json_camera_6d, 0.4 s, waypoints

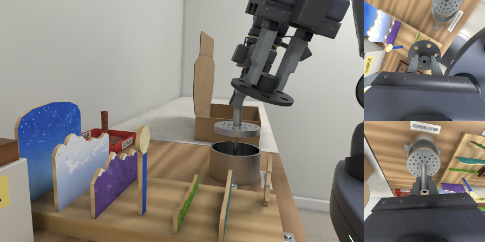R 118 -42 591, -37 91 20, -2 20 -98, 17. L 121 -61 386, -26 88 39, 96 19 22, 30. Base. Camera 246, 4 -98 -21
{"right": {"position": [0.118, -0.042, 0.591], "rotation": [0.927, 0.370, 0.058, -0.020, 0.203, -0.979], "gripper": 0.017}, "left": {"position": [0.121, -0.061, 0.386], "rotation": [-0.119, -0.435, 0.893, 0.957, 0.190, 0.220], "gripper": 0.030}, "base": [0.000, 0.000, 0.000]}

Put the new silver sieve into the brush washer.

{"right": {"position": [0.118, -0.025, 0.595], "rotation": [0.928, 0.369, 0.057, -0.021, 0.205, -0.979], "gripper": 0.000}, "left": {"position": [0.120, -0.060, 0.385], "rotation": [-0.122, -0.427, 0.896, 0.959, 0.184, 0.218], "gripper": 0.000}, "base": [0.000, 0.000, 0.000]}
